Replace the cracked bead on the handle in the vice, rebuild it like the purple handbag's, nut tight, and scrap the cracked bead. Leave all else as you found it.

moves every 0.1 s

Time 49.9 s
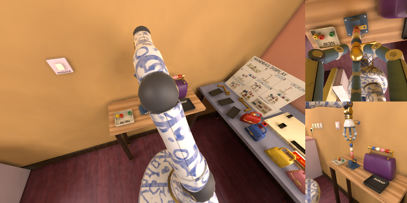C549 R489608377500600500587500451033t500476647i521512647m479512647e504548297

R500500500500552501500e487505499
R500500500500548500500
R500500499499529500500
R500499500500511500500
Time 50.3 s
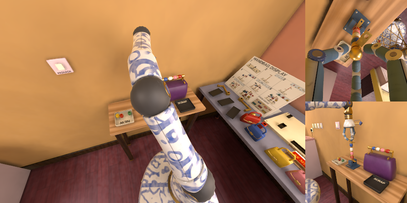C549 R489608377500600500539500408033t500476647i521512647m479512647e500550297

hold
hold
R500500500500499500500t500504500i498499500m502498500
R501501500500498500500t500506500i496497500m504497500
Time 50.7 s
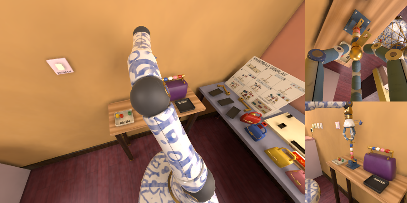C549 R489608377500600500538500407032t500476647i521512647m480512647e499550296

Rt500506500m504497500
Rt500506500i496497500m505497500
R500499500t500501499i495498500m505497500
R500499500500496500500t500503499i499500500m501499500
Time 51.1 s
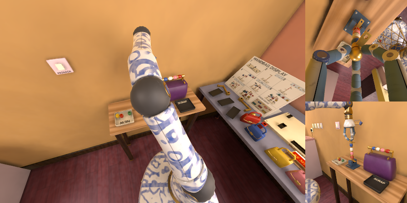C549 R489608378500600500539500408023t500480648i517510647m483510647e500550297

R500500500500478500500t500509496i492496496m508495496
R500500500500460500500t500515493i485491491m515491491
R501499500500451500500t500517492i481488488m519490488
R501499499500448500500t500517491i481487487m520490487
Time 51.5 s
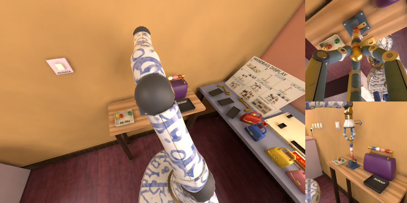C549 R489608378500600500580500440020t500483647i515510646m484508646e503549297

R501498499501447500500t500517492i481487488m520490488
R501498500501448500500
R501498500500449500500
R501498500500448500500
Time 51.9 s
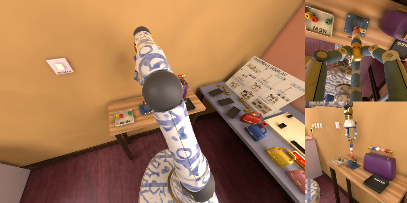C549 R489608377500600499599500515019t500483647i515510646m485508646e507547298

R501498500501447500500
R500498500501447500500
R500498500501447499500i482486488m520491488
R501498500501448499500e504499501
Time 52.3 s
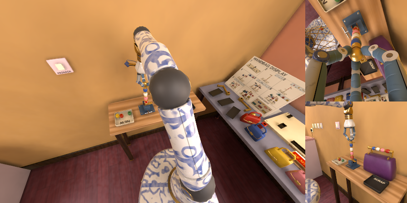C549 R489608377500600500557500582019t500483647i515510646m485508646e511546299

R500498500500448500500
R500498500500447500500
R500498499500447500500
R500498499500448500500
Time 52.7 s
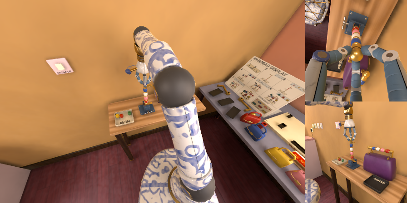C549 R489608377500600500481500598019t500483647i516510646m485508646e514545299

R500498500500448500500
R500498499501448500500
R500498499501447500500
R500498499500448499500
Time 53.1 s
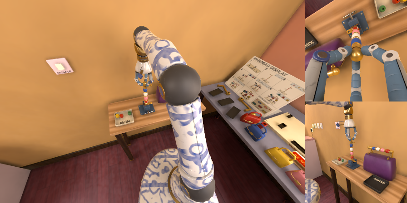C549 R489608377500600500416500554019t500483647i515510646m485509646e517544300

R500498499500448499500
R501498499500447500500
R501498499501447500500t500516492i482485488m521491488
R501498499501447500500e503499500
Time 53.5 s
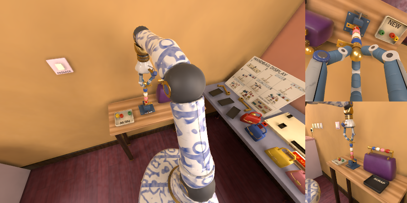C549 R489608378500600500403500477019t500483646i515510646m485509646e520544301

R501498499500448500500
R501498499500448500500
R501498499500448500500
R501498499501448499500
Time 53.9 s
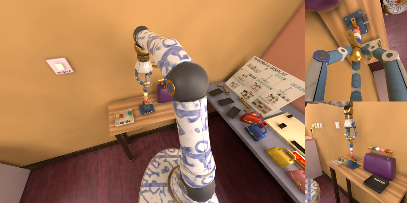C549 R489608378500600500449500414019t500483647i515510646m485509646e522544302

R501498499501448499500
R502498499500452500500
R502498499500470500500
R502498499500490500500
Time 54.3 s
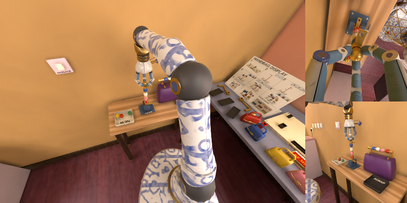C549 R489608377500600500513500401019t500483647i515509646m485509646e524544303

hold
hold
R501499499500500500500
Ri483484488m521492488
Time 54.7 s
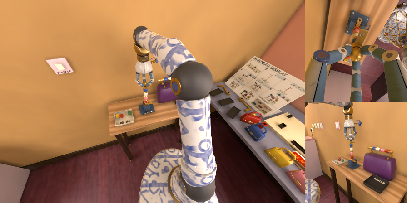C549 R489608377500600500515500401019t500483647i516509646m485509646e524544303

hold
hold
R502499500500502500500t500514493i484488490m518493490
R502498500t500506498i493495497m508497497
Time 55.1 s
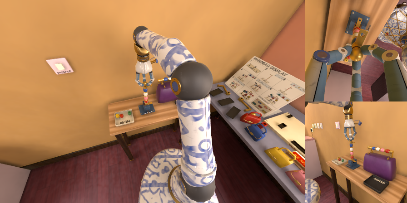C549 R489608378500600500514500401019t500483647i516509646m486509646e524544303

R502498499500502500500t500499500i500501500m499500500
Rt500499500i501500500
R502499500t500499499i501501499m499501499
R501500500500504500500t500499499i502501499m499501499
